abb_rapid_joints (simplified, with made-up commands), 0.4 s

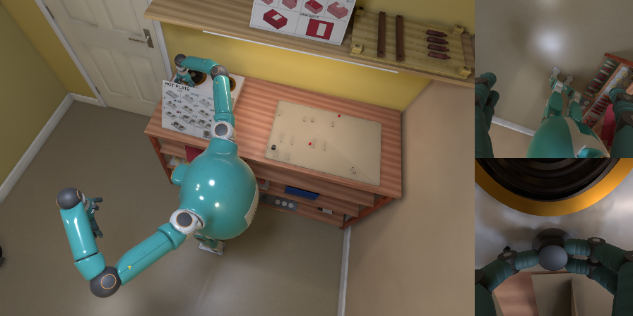R joints 91 90 -106 65 -64 70 -15, 437 -620 945, 3 -2 -100, -100 -3 -3, 26, tips 0 -24 130, 12 18 130, -12 19 130. L joints 111 91 -70 109 -61 107 -14, 360 320 1191, 0 0 -100, 47 -88 0, 126, tips 0 75 145, 12 -74 147, -12 -74 147. Torso joints 483. Base. Camera -239 431 2313, 13 -45 -89, -94 -33 3
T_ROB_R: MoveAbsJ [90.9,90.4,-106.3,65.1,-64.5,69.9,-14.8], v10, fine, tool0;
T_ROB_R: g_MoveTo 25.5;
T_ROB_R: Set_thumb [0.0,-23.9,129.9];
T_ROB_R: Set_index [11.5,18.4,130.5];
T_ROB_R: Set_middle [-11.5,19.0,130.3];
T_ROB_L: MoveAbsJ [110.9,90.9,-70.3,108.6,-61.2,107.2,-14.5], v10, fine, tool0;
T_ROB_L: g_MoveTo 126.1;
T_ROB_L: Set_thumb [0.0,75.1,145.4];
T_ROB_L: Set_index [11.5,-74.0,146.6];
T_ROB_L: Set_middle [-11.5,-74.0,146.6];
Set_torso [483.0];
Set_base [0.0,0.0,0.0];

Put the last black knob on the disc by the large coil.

T_ROB_R: MoveAbsJ [90.4,90.2,-106.3,65.0,-64.3,69.5,-14.9], v10, fine, tool0;
T_ROB_R: g_MoveTo 10.5;
T_ROB_R: Set_thumb [0.0,-4.9,120.9];
T_ROB_R: Set_index [11.5,4.4,123.5];
T_ROB_R: Set_middle [-11.5,3.0,121.3];
T_ROB_L: MoveAbsJ [111.0,90.8,-70.2,108.5,-61.2,107.2,-14.4], v10, fine, tool0;
Set_base [-0.1,0.0,0.0];
